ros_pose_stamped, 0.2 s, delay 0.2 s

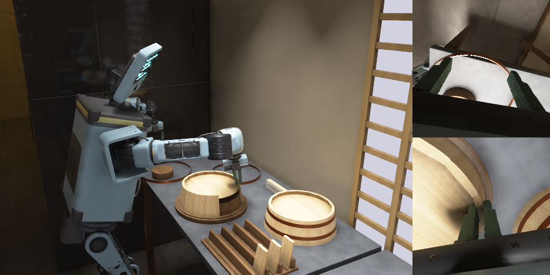R 547 -186 120, 15 -7 -99, 90 -40 17, 10. L 372 500 131, 0 -2 -100, 100 2 0, 88. Base. Camera -301 -1572 884, 42 85 -32, 89 -45 -1
right_pose: {position: {x: 0.5466, y: -0.1858, z: 0.1199}, orientation: {x: 0.836, y: 0.543, z: 0.043, w: 0.071}}
right_gripper: {position: 0.0095}
left_pose: {position: {x: 0.3715, y: 0.5002, z: 0.1310}, orientation: {x: 0.701, y: 0.714, z: -0.007, w: 0.005}}
left_gripper: {position: 0.0882}
base: {forward: 0.0000, left: 0.0000, turn_left: 0.000}

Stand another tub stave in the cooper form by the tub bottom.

right_pose: {position: {x: 0.5463, y: -0.1858, z: 0.1188}, orientation: {x: 0.836, y: 0.543, z: 0.044, w: 0.072}}
right_gripper: {position: 0.0205}
left_pose: {position: {x: 0.3715, y: 0.5001, z: 0.1309}, orientation: {x: 0.701, y: 0.714, z: -0.007, w: 0.005}}
base: {forward: 0.0001, left: 0.0000, turn_left: 0.000}
